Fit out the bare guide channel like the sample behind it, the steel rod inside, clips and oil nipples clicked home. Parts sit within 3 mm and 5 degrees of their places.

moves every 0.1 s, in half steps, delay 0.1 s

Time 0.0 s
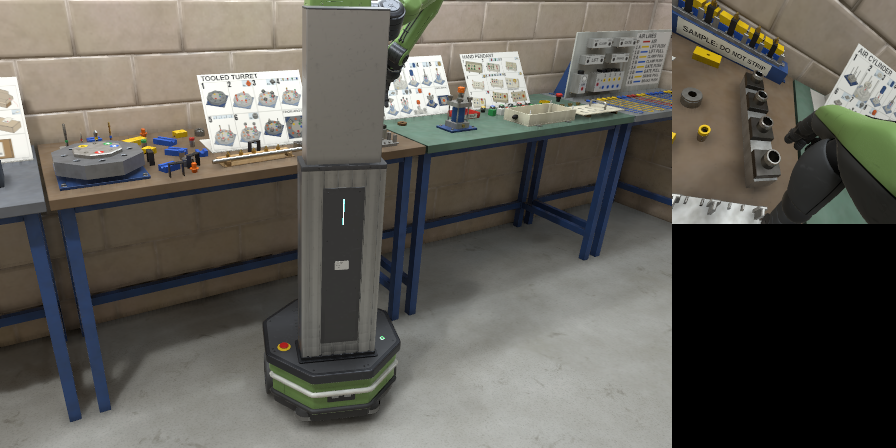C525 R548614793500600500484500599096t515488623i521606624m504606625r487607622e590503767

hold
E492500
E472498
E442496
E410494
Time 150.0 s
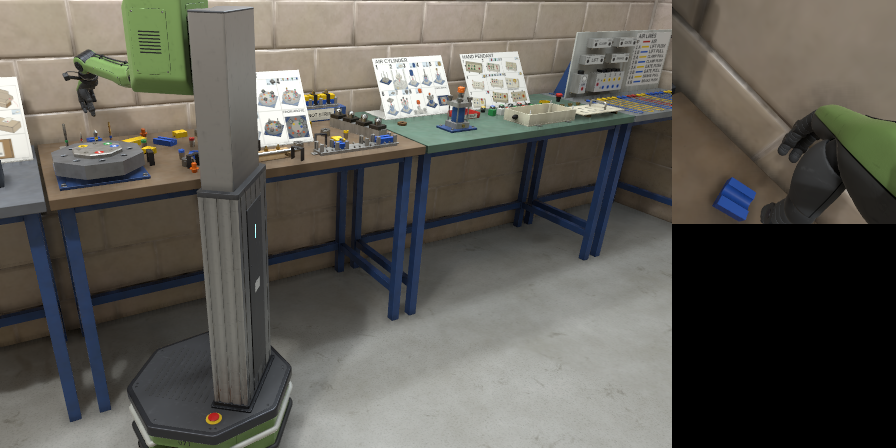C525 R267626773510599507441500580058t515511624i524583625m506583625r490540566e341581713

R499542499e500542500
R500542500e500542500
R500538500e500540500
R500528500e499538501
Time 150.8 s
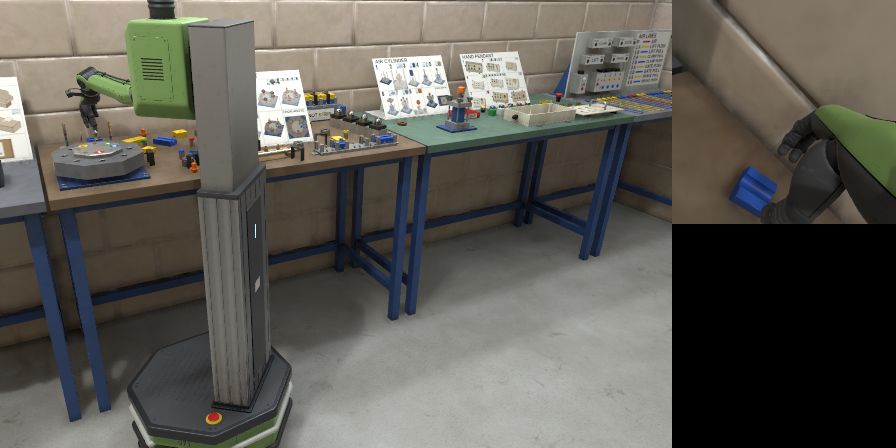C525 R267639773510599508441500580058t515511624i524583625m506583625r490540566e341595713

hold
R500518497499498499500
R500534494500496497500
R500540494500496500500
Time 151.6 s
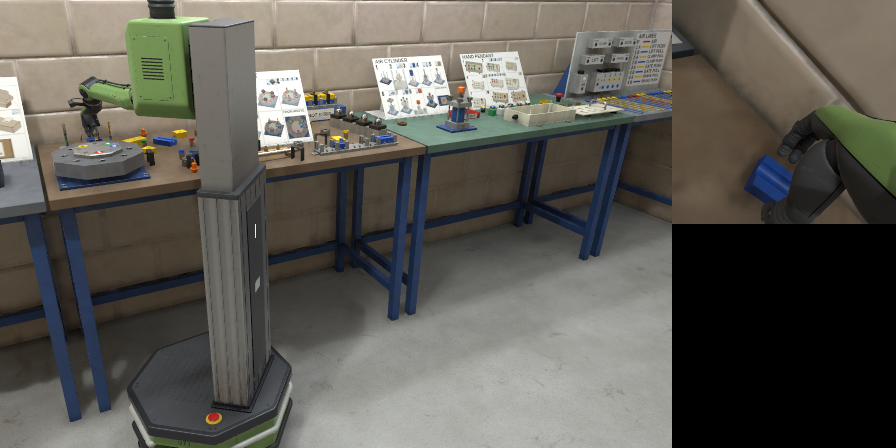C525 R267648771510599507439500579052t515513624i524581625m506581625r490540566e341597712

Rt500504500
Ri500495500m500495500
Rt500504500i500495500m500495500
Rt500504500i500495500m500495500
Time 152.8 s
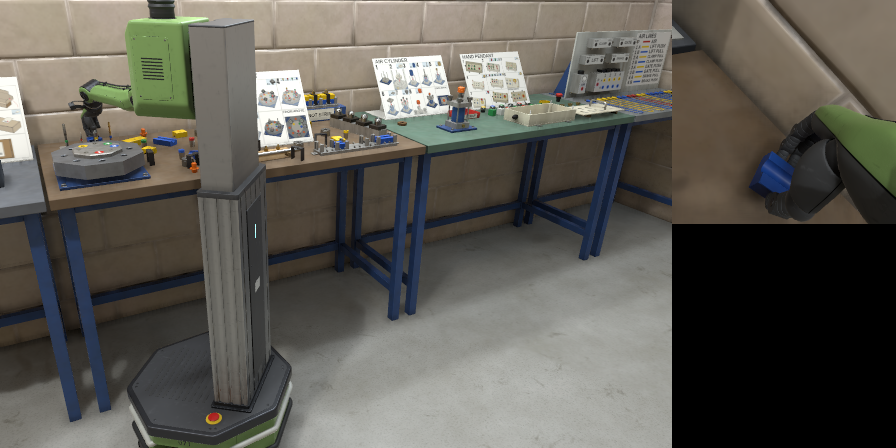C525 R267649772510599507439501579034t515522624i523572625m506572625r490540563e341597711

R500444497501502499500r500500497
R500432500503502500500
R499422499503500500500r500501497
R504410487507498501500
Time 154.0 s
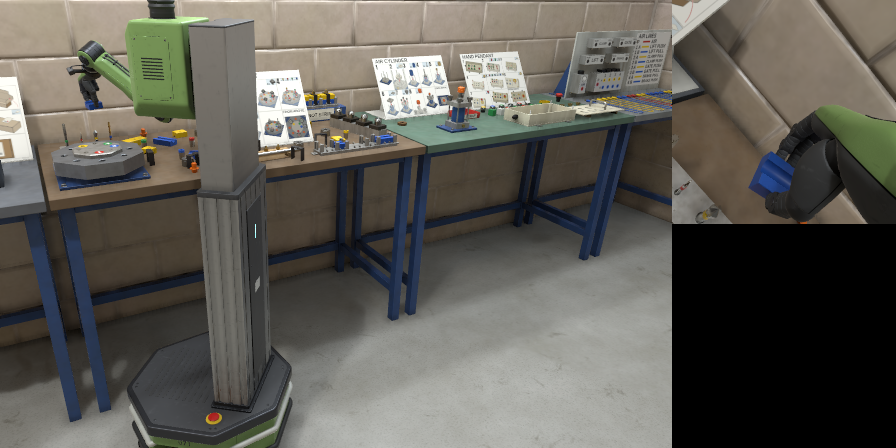C525 R282610748507598521435489575034t515522624i524571625m507572625r490542556e357606714

R532516455494500492500
R514516480
hold
R500502497
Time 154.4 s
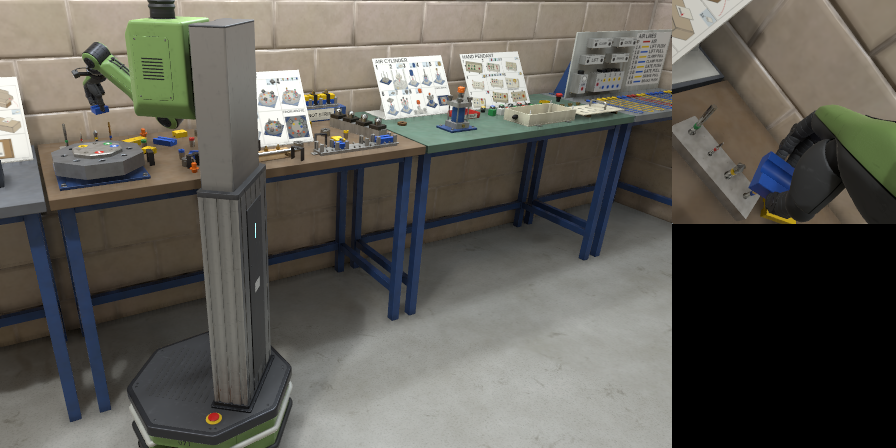C525 R290612737511598519434493575034t515522624i524571625m507572625r490542556e361610712

Rt504528491r500501499
B500500501
B500500509
B500500525
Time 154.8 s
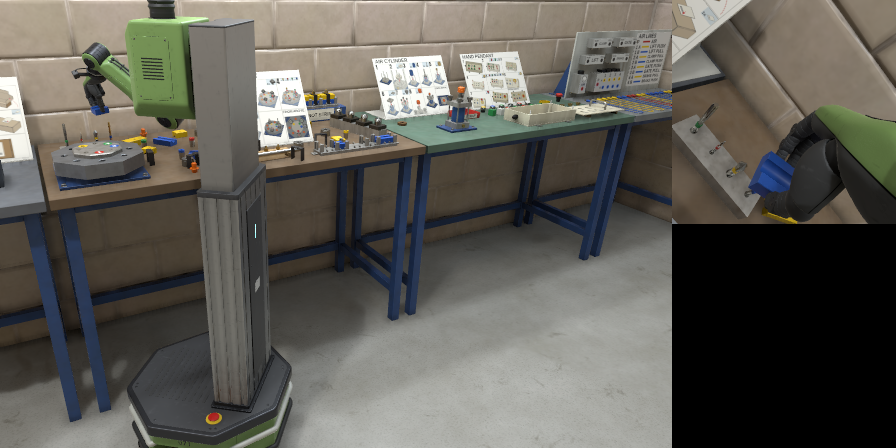C525 R291612737511598518434494575034t516522624i524571625m507572625r490543556e361610712

R497500497500500500500 B500500543
B500500556
B500500564
R499498498 B500500566
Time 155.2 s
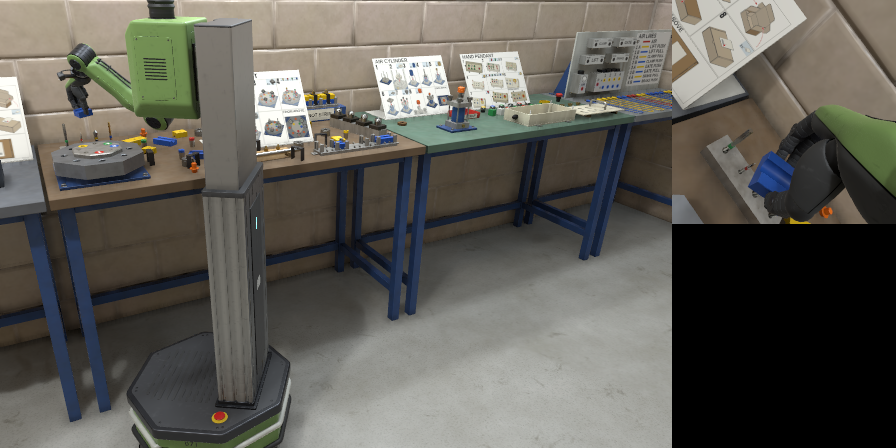C525 R277612724509598519426494567034t516522624i524571625m507571625r490543556e350610707

B499500563
B499500554
B499500541
R501500502 B499500525
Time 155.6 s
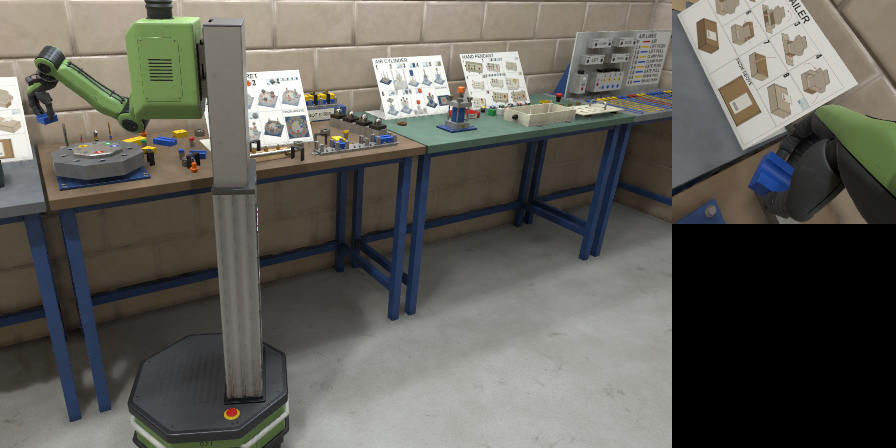C525 R259612699506598520415494552034t516522624i524571625m507571625r490543556e334610696

R501500502
R504500503 B495500500
B489500499
B482500502
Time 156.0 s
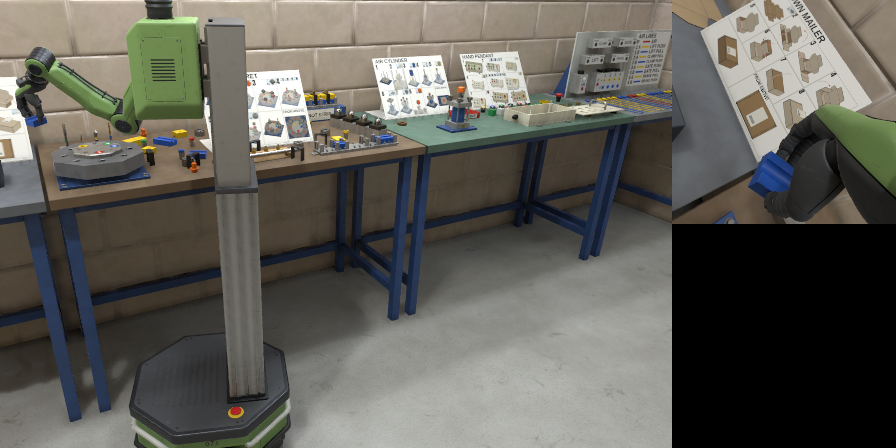C525 R256613694505598521413494549034t516522624i524571625m507571625r490543556e331610693

B477500505
B472500507
B466500508
B461499508
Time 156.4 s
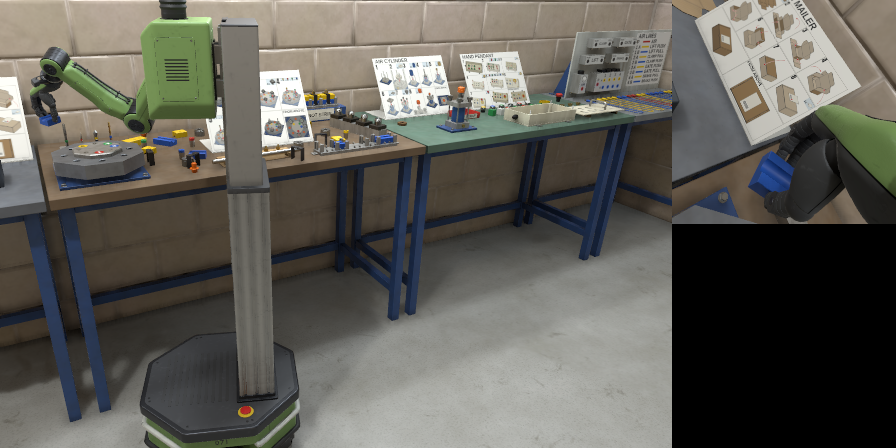C525 R269613698505598521413494550034t516522624i524571625m507571625r490543556e345610696

B456499508
B451499507
B446499506
B443498506
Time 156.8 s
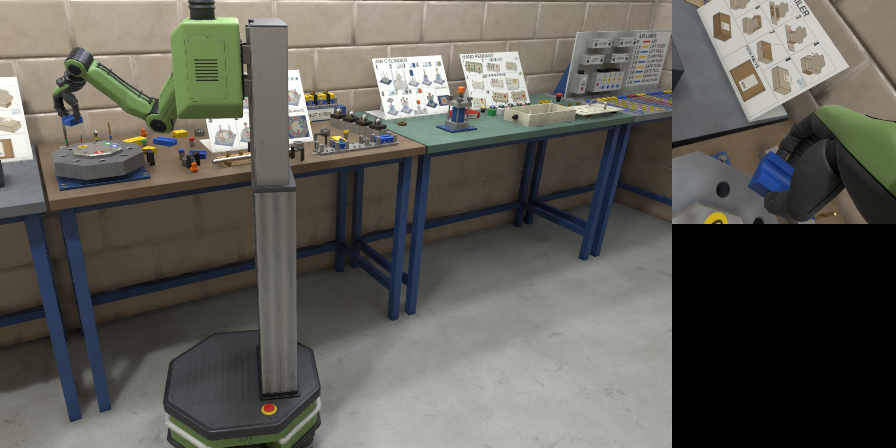C525 R285613699505598521413494549034t516522624i524571625m507571625r490543556e360610698

B439498505
B435498502
B432498500
B430498500
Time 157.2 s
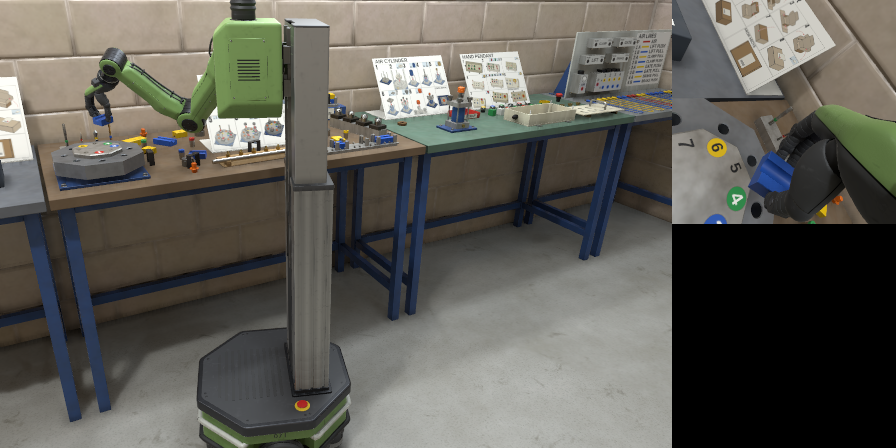C525 R310613702505598521413494548034t516522624i524571625m507571625r490543556e385610702

B429499498
B428499497
B426499498
B425499499
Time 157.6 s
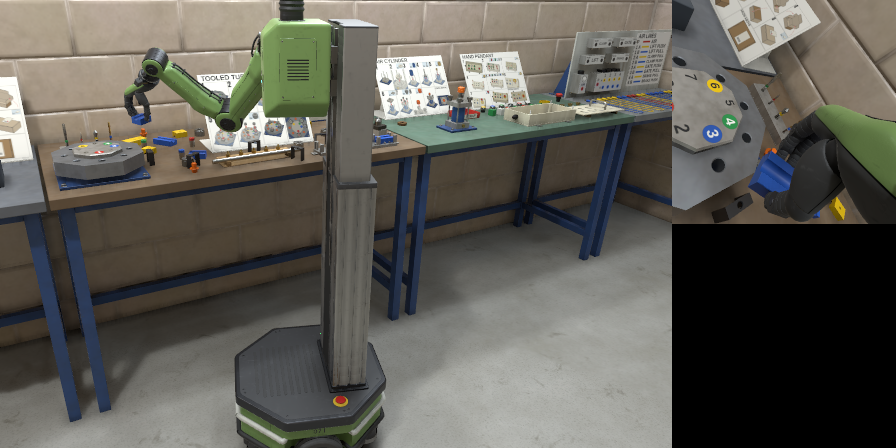C525 R340612707505598521413494548034t516522624i524571625m507571625r490543556e415610707

B426499498
B427499497
R497500499 B428499497
B430500497
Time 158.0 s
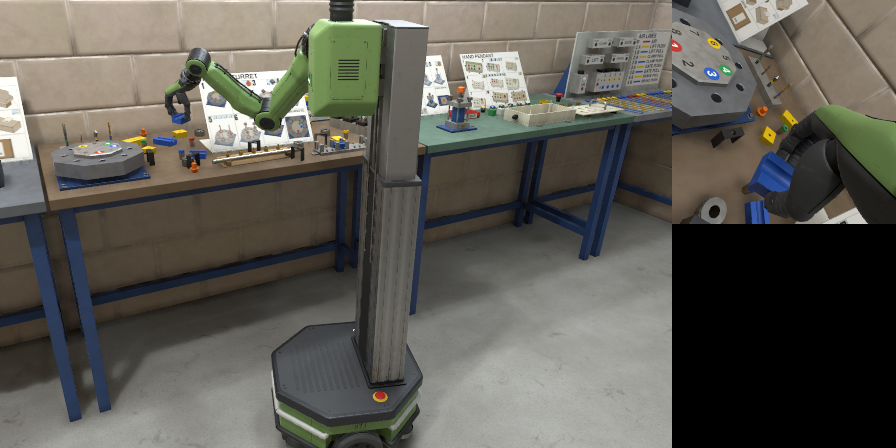C525 R372612712505598521413494548034t516522624i524571625m507571625r490543556e447610712

B432500498
B435500499
B438500500
B441500500
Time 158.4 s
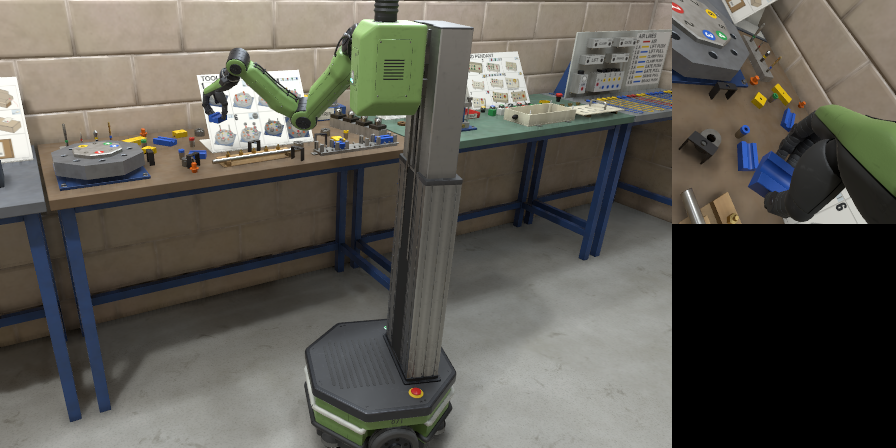C525 R402612718505598521413494549034t516522624i524571625m507571625r490543556e476610717

B445500500
B448500500
B453500499
B459500500
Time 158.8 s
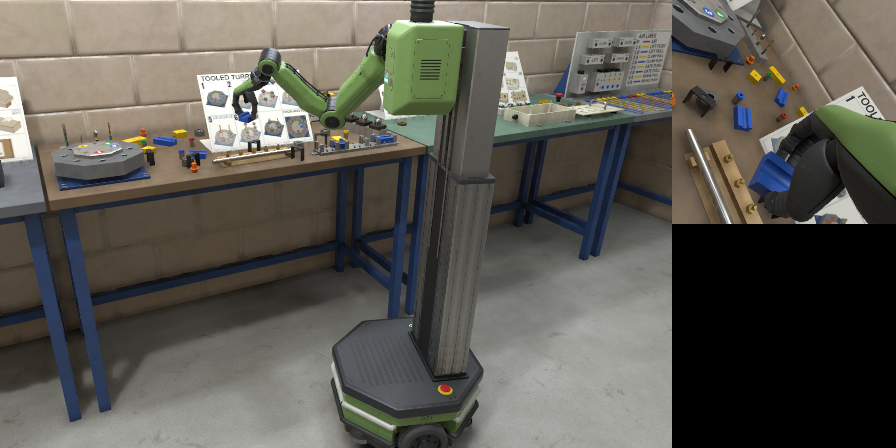C525 R426612722505598521413494549034t516522624i524571625m507571625r490543556e500610721

B464500500
B469500500
Rt502528491m499486496 B475500500
B482500500
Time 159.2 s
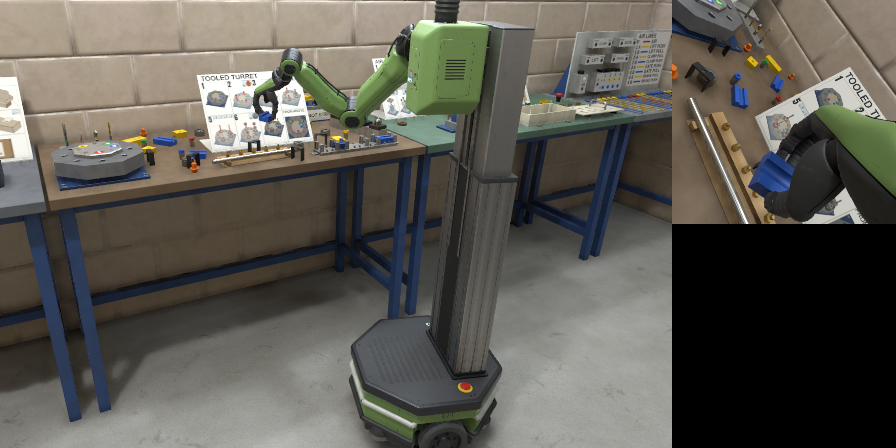C525 R442612724505598521413494549034t516522624i524571625m507571625r490543556e516610724

B487500500
B493500501
B498500498
B500500490
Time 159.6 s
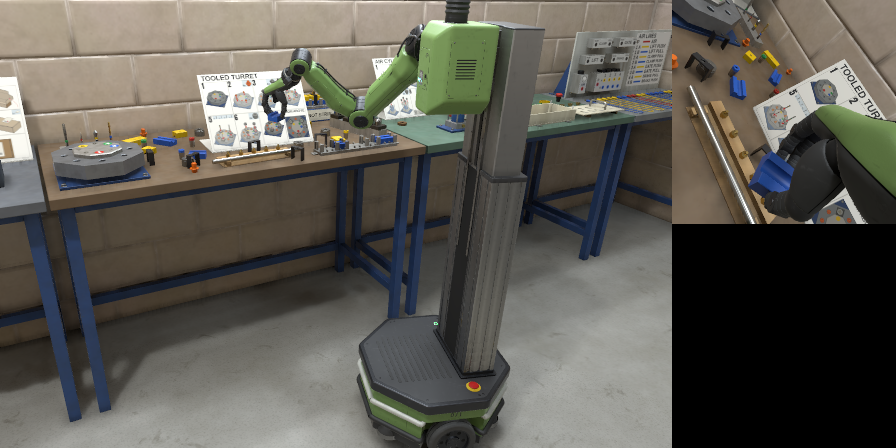C525 R448612726505598521413494549034t516522624i524571625m507571625r490543556e522610725

B500500478
B500500465
R504498503 B500500453
B500500442
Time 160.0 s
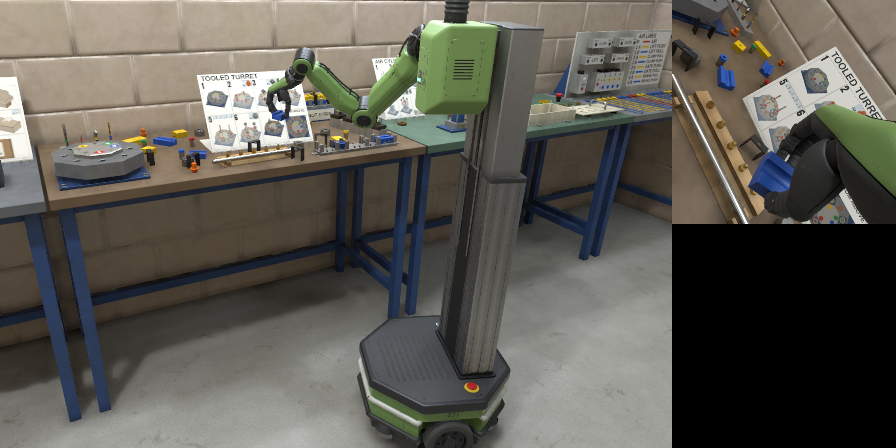C525 R453612734506598521416494554034t516522624i524571625m507571625r490543556e527610729

R501500502 B500500435
B500500429
B500500425
R503500500500500500500 B500500423
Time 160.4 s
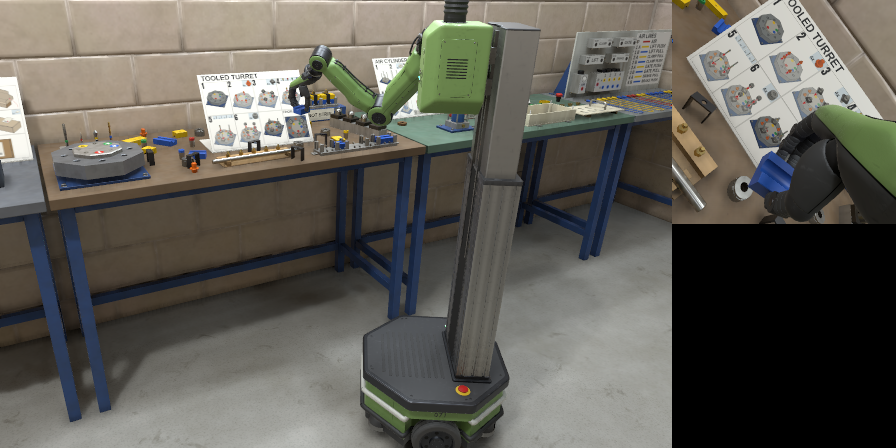C525 R475612762511598519430494571034t516522624i524571625m507571625r490543556e549610742

B500500423
B500500425
B500500429
R498498499 B500500435
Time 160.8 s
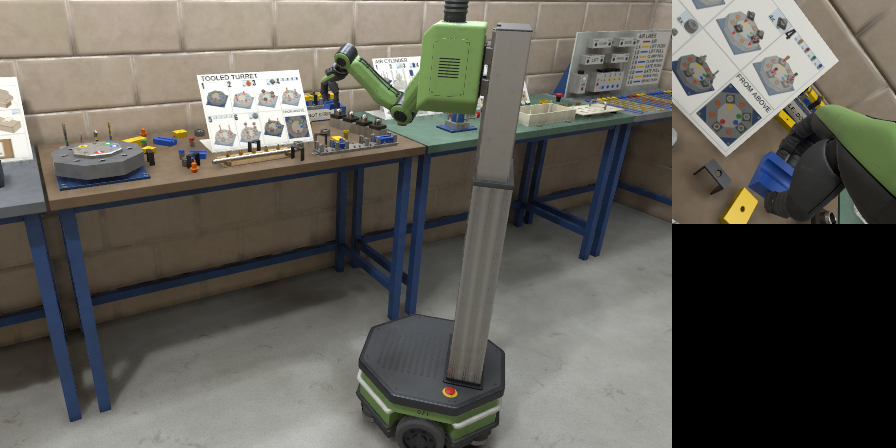C525 R501613783514598517446494584034t516522624i524571625m507571625r490543556e566610748

B500500443
B500500453
B500500464
B500500476
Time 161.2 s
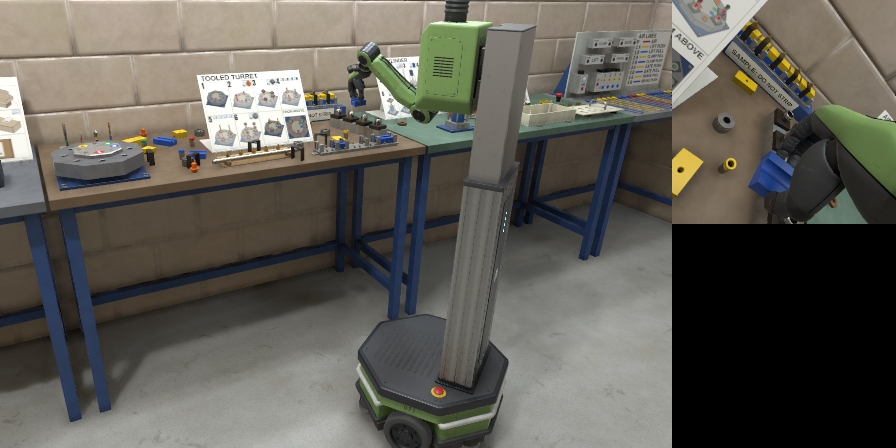C525 R526612797517598514461494592034t516522624i524571625m507571625r490543556e584610750

R499500497t501528491 B500500489
R496500498
hold
hold
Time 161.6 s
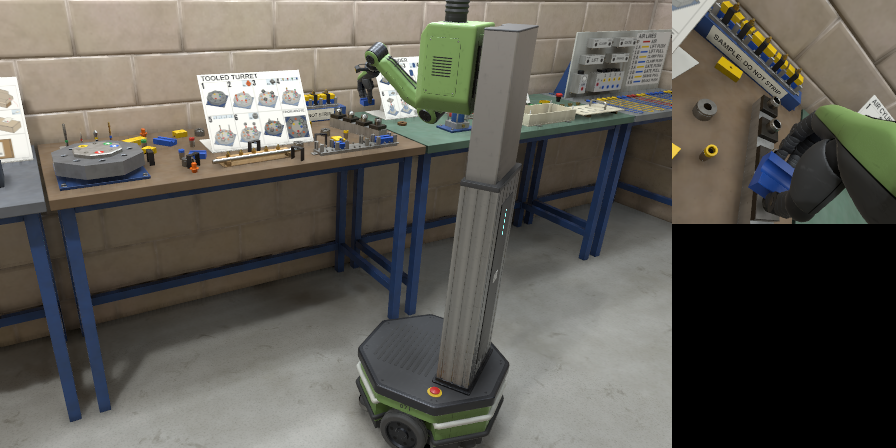C525 R532612799517598513465494594034t515522624i524571625m507571625r490543556e589610750

hold
hold
R499500476507494505500
R498506449511486511500
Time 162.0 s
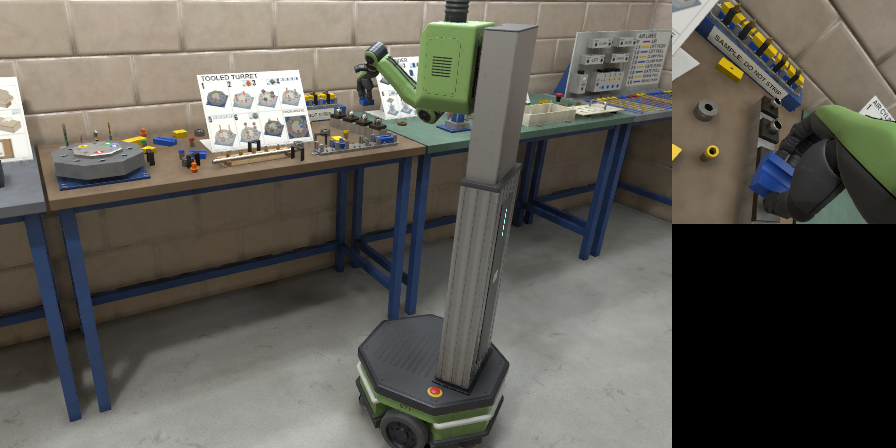C525 R532612799517598513465493593034t515522624i524571625m507572625r490543556e590611750

R499530424507482514500
R502556412499482513500
R506582424489490506500
R505596446481498499500
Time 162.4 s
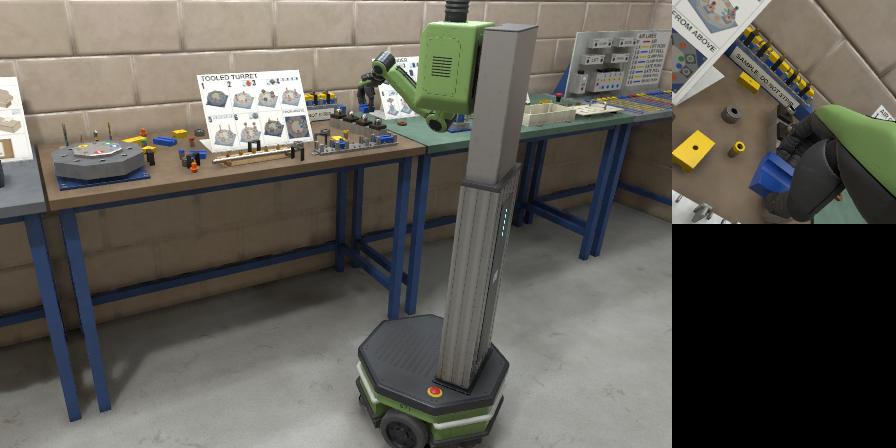C525 R532619785507598519455486588034t515522624i524571625m507572625r490543556e598618742

R504584469481502494500
R503560484485504494500
R501532492
hold
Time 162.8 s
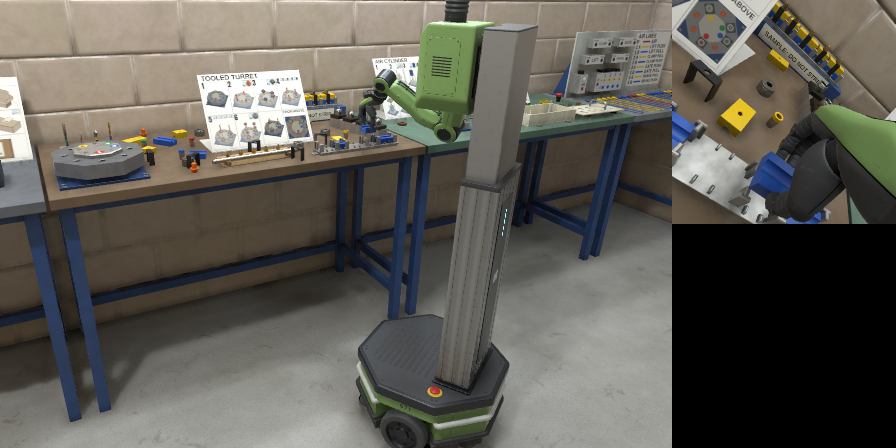C525 R533637777510599506456499590034t515522624i524571625m507572625r490543556e603624732

R500500500498500499500
hold
hold
R501498503501500498500
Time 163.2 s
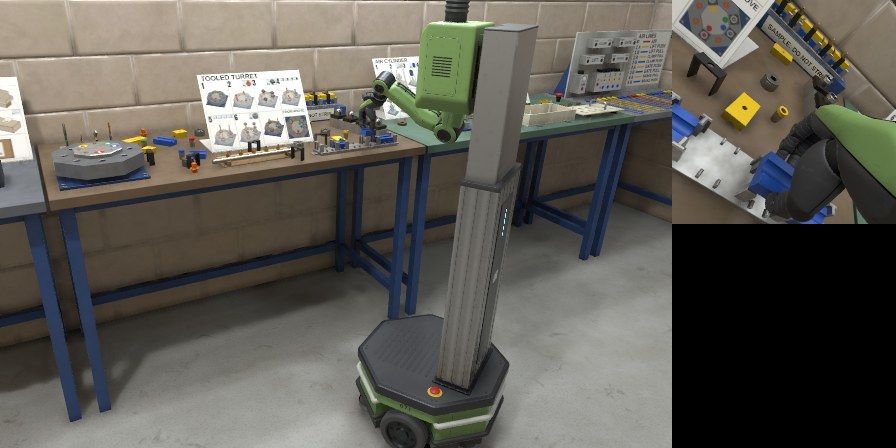C525 R533637777510599505456500590034t515522624i524571625m507572625r490543556e602624732

R504500506502500496500
R507502509502500496500t503528491i498485496m499486495
R507504509502500496500
R507504509
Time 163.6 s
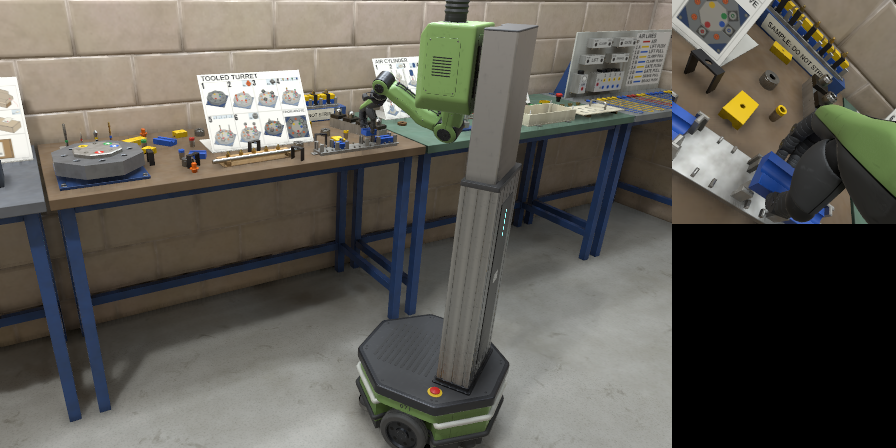C525 R534638778512599506456500590034t515522624i524571625m506572625r490543556e602623733

R506504507503500499500
R503502503
hold
R499500502
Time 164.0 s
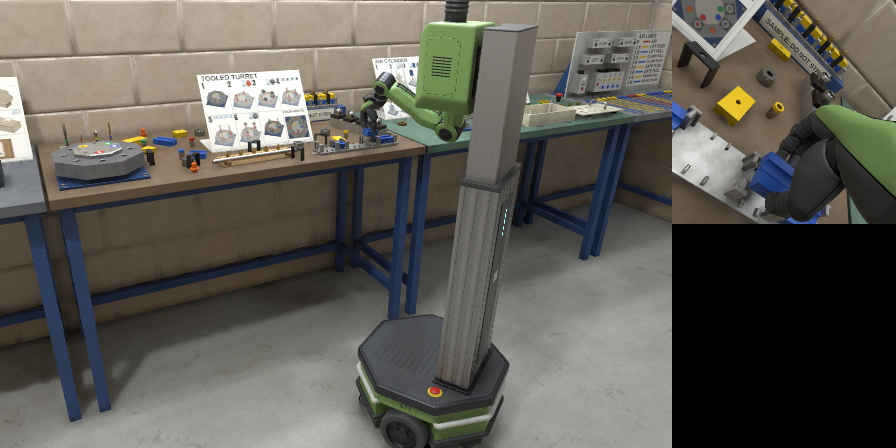C525 R535638779513599507456500590034t515522624i524571625m506571625r490543556e604623734

hold
hold
hold
R501502498500498500500
R500506496500496500500
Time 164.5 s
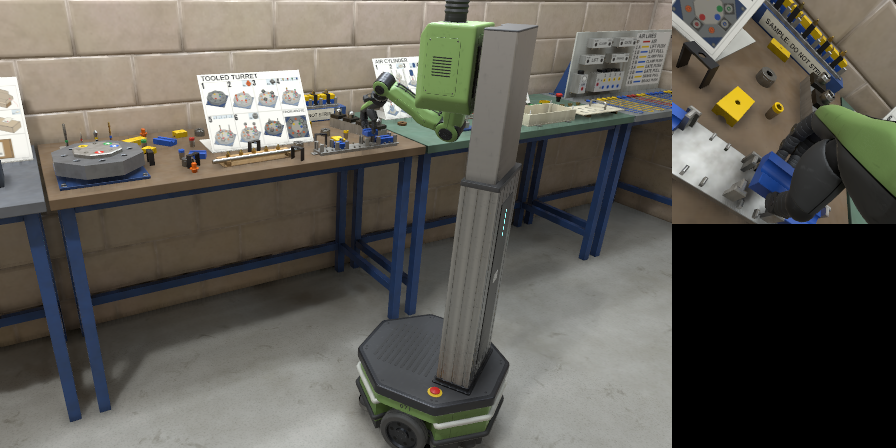C525 R535639780513599507456499590034t515522624i524571625m506571625r490543556e604623734

R499508497500496500500
R501508498
R500508500
R500506500
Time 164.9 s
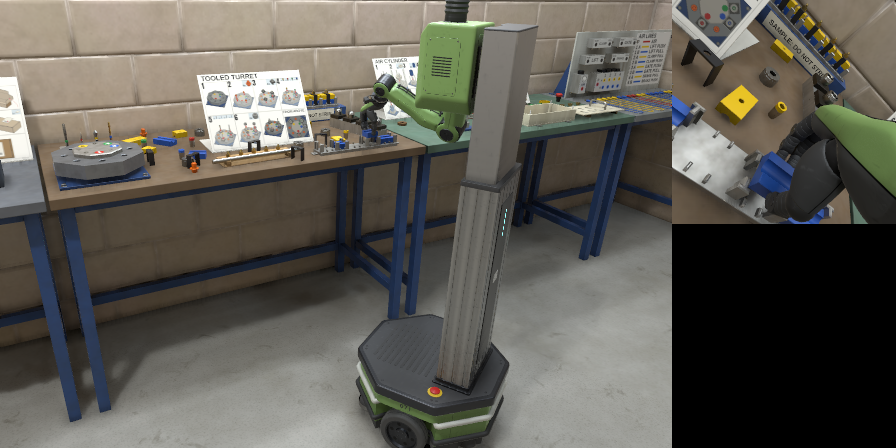C525 R535640779513599508454499589034t515522624i524571625m506571625r490543556e605623733

hold
hold
hold
R500502500
R500506500
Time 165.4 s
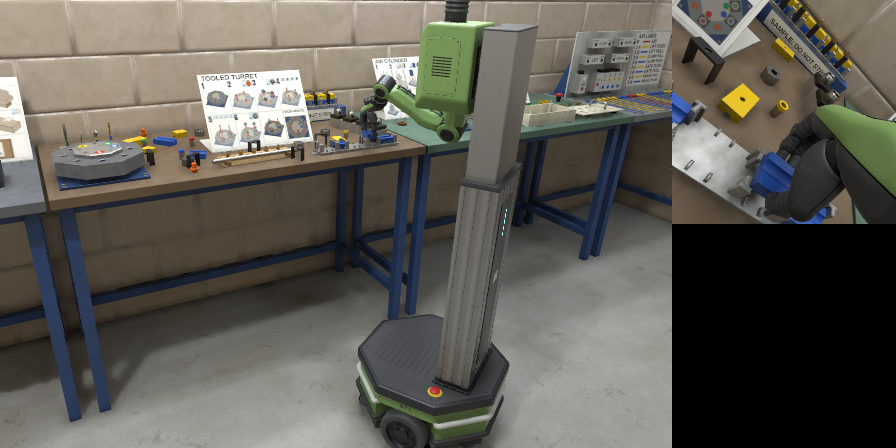C525 R535641779513599507454499589034t515522624i524571625m506571625r490543556e605623733

R500510500500502500500
R500510500499502502500
R500508500
R500508500
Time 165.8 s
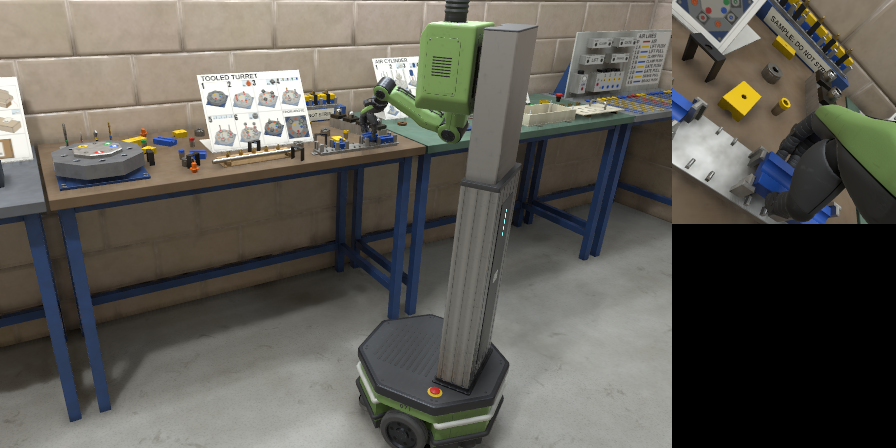C525 R535643779512599507454499589034t515522624i524571625m506571625r490543556e606623732

R500510500498500499500
R501510498
R500510500
R500510500
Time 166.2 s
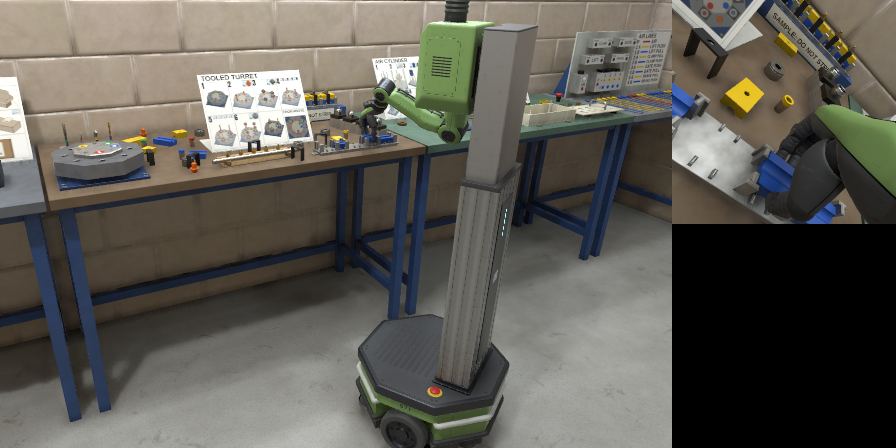C525 R535645779512599506454500589034t515522624i524571625m506571625r490543556e606624731

R501508498
R501508498
R500510500500500500500
R500510500
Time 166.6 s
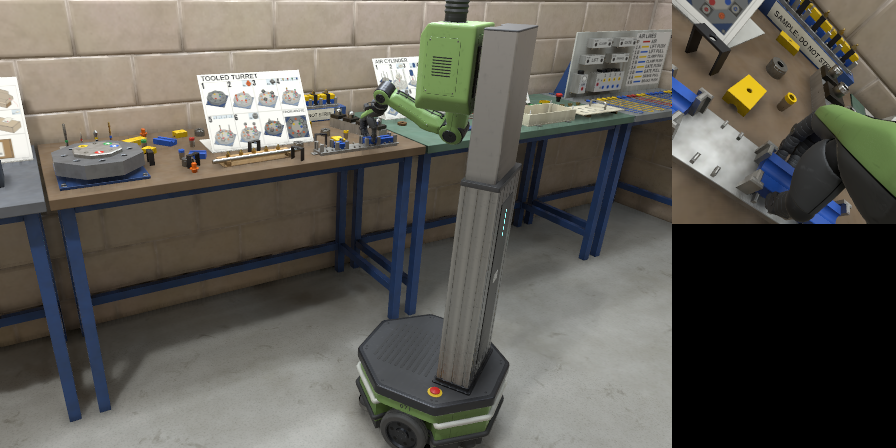C525 R535647779512599506454501589034t515522624i524571625m506572625r490543556e606624731

R500508500
hold
hold
R500504500500500500500
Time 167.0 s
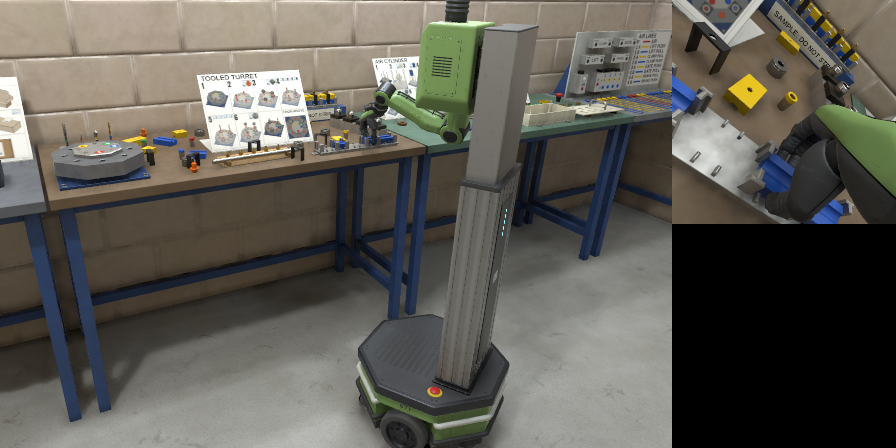C525 R536647780511599506454500589034t515522624i523571625m506571625r490543556e607624730

R500502500t502522495i500489498m499489497
Rt501508499i500496500m500496499
Rt500499500i500501500m500501500
R498502499t500498500i500503500m500502500
